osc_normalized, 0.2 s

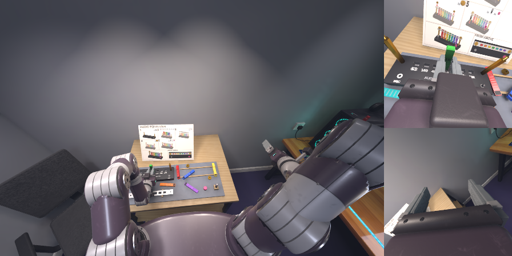R 373 -450 407, 87 -28 -41, -44 -80 -40, 94. L 483 236 97, 93 0 -36, 0 -100 0, 17. Base. Camera 23 -8 927, 72 -6 -70, -9 -100 0

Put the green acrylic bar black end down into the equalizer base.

[0.000, 0.000, 0.000, 0.000, 0.000, 0.000, -1.00, 0.000, -0.001, -0.002, 0.003, -0.005, 0.001, 0.33, 0.000, 0.000, 0.000]
